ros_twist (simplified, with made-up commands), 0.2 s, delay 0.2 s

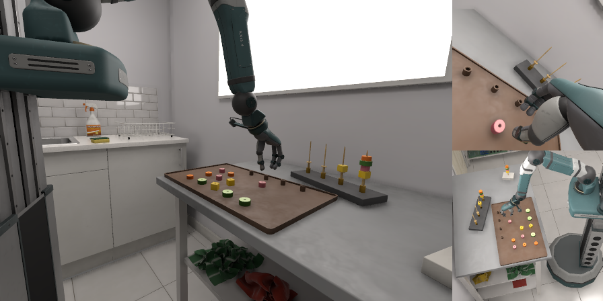R 588 64 89, 0 0 -100, 100 9 0, 31, tips 15 24 125, 24 69 125, 7 70 125. Base. Camera 185 -549 257, 37 92 -16, 93 -37 2

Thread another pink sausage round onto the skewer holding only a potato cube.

twist: {linear: {x: -0.003, y: 0.002, z: -0.006}, angular: {x: 0.00, y: 0.00, z: 0.00}}
gripper: {position: 0.031}
thumb: {thumb_x: 0.000, thumb_y: 0.000, thumb_z: 0.000}
index: {index_x: 0.000, index_y: 0.000, index_z: 0.000}
middle: {middle_x: 0.000, middle_y: 0.000, middle_z: 0.000}
cmd_vel: {linear: {x: 0.000, y: 0.000}, angular: {z: 0.00}}
